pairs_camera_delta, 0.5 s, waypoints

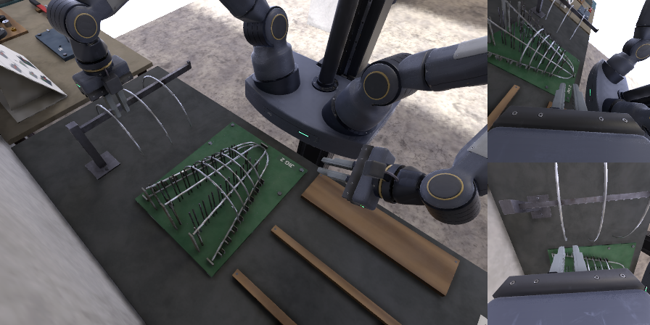R -317 -137 680, 2 59 80, 66 -61 43, 15. L 180 9 576, -59 -19 79, 42 -90 9, 13. Base. Camera 684, -1 -59 -81

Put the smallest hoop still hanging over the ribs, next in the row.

R: position x=-58 y=-21 z=+36 rotation rx=+0.1 ry=-0.1 rz=+0.1 | L: position x=+0 y=+0 z=+0 | base forward=+0 left=+0 turn_left=+0.0
